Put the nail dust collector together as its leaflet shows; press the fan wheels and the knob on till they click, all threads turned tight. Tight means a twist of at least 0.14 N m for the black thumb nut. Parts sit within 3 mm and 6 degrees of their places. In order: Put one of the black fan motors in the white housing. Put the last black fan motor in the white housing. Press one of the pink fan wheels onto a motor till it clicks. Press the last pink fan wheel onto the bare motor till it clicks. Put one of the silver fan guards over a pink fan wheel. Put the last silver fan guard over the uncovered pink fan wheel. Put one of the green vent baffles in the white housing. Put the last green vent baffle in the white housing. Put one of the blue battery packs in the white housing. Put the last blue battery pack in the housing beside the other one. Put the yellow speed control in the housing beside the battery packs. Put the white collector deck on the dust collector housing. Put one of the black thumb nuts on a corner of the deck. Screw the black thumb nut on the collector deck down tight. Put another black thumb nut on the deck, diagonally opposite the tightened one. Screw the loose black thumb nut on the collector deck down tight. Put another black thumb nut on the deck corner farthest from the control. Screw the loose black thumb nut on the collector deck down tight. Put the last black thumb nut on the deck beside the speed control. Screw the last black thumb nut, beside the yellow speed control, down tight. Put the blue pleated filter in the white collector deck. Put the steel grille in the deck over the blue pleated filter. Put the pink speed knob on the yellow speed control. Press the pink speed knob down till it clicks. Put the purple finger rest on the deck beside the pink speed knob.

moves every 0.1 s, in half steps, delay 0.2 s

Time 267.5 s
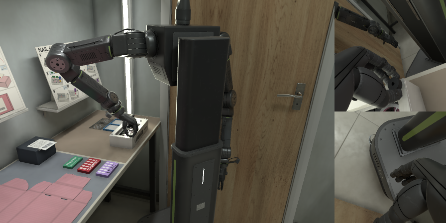C520 R588717551529582549458557429081t513490603i518589604m503590605r489590602l476588586e582596567 L458635532500600500401500511012t513473604i521447607m505449606r492464547l482465543e394539506

L496500501500634500500
L495502503500622500500
L497500503500584500500
L497500503500544502500
hold
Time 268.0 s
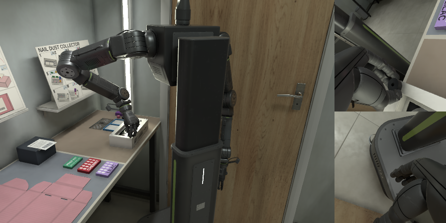C520 R588717551529582549458557429081t513490603i518589604m503590605r489590602l476588586e582596567 L458635532501600500444501583012t512473604i521447607m505449606r492464547l482465543e398547521

hold
hold
L500500500500500500500
hold
hold
hold
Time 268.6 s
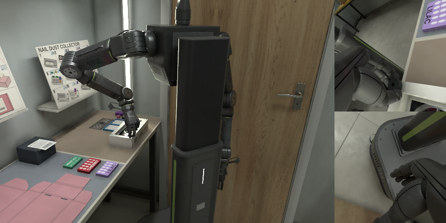C520 R588717551529582549458557429081t513490603i518589604m503590605r489590602l476588586e582596567 L458635532501600499450501587012t512473604i521448607m505449606r492464547l482465543e399548523

L500500500500500500500
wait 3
L498500501502498500500t501490497i498511496m500505497
L495500503501488502500t500496499i499504499m500502499
L495502503501452502500t500501500i500499500m500499500
L496502501501414502500i500499500
L498502500502384500500t500502500i500499500m500499500
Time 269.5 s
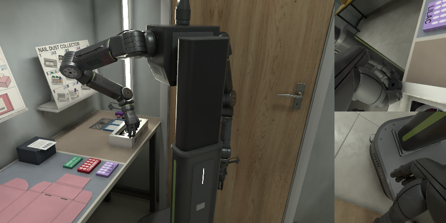C520 R588717551529582549458557429081t513490603i518589604m503590605r489590602l476588586e582596567 L458635532501600499447501585013t512474604i521447607m505448606r492464547l482465543e399547521

L499500498502370500500t501503500i500499500m500499500e486478377
L499500498502366500500t501505500i499496499m500496499
L500498498502366500500i499494499m500495499r500500503l500501501
L500498498500370500500t500502500i499496498r500502505l500502505
L502498499500376498500i500499499m501499500r500501503l500501503
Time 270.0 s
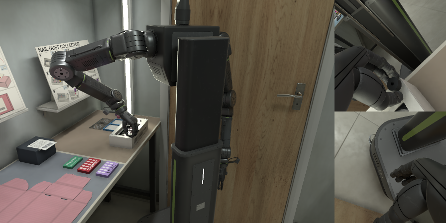C520 R587717551529582549458557429081t513490603i518589604m503590605r489590602l476588586e582596567 L458636532499600500402499518022t513478604i521443606m505444606r492464547l482465543e396544497

L502496499502386499500i500502500r500502505l501501505
L505496497502396499500
L505496497502404499500l501501503
L505498497502404499500r500500502
L502498500502398499500l500500501
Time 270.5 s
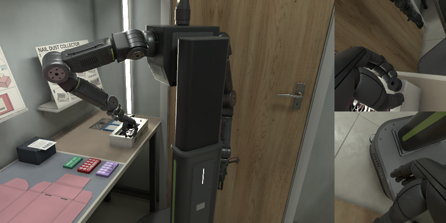C520 R587717551529582549458557429081t513490603i518589604m503590605r489590602l476588586e582596567 L458636532499600499420498439024t513479604i520442605m506442605r492466554l482467549e400543479

L500496502504388501500
L499494504506376501500
L501494504506384501500
L501494504506420501500
hold
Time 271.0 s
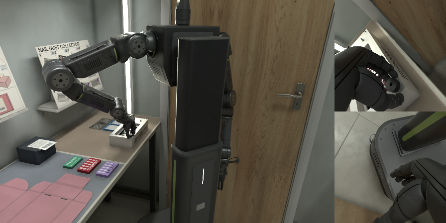C520 R588717551529582549458557429081t513490603i518589604m503590605r489590602l476588586e582596567 L458636531500600498484498401024t513479604i520442605m506442605r492466556l482467550e408550468

hold
hold
L500500500500498500500
hold
hold
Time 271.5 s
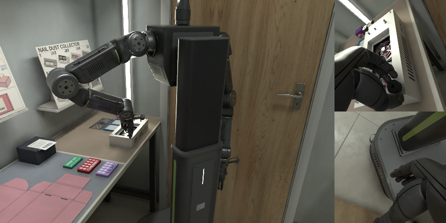C520 R588717551529582549458557429081t513490603i518589604m503590605r489590602l476588586e582596567 L458635532500600500511500401024t513479604i520442605m506442605r492466556l482467550e410553467

L500498498500502500500i500502500m500502500
L501498496500506500500t500496500i500506500m500505500
Lm500505500
L500498498500508500500i500506500m500506500
L502500499500508500500t500497501i500504500m500506500
L502500499500514500500t500499500i500502499m500502499
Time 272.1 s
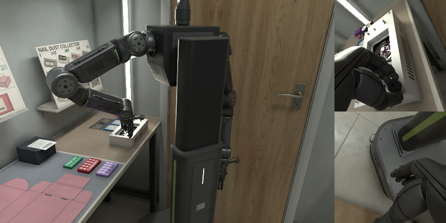C520 R588717551529582549458557429081t513490603i518589604m503590605r489590602l476588586e582596567 L458635531500600500508500400017t513476604i520447606m506447606r492466556l482467550e410552467

L500500498500546500500t500494498i499504498m499503498r500500499l500500499
L500500498500584500500t501489496i499506497m499505496r500500497l500500498
L500500498500606500500t501488496i498508498m499507497
L500500498500608500500l501500498
L499498498500604498500r500500498l501499498
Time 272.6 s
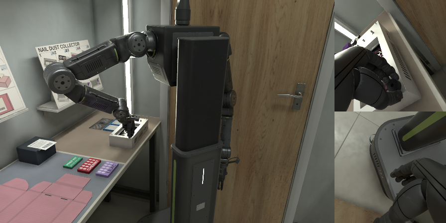C520 R588717551529582549458557429081t513490603i518589604m503590605r489590602l476588586e582596567 L458636531499600499469499405014t513474604i520448605m505448605r492466553l482467548e406547470

L498498500500598498500i499508497r500500498
L498496501500594498500r500500498l500500498
L498498501500602498500r500500498l500500498
L498498500500614498500
L498498500499626498500t500490497r499500498l500500498e480510598
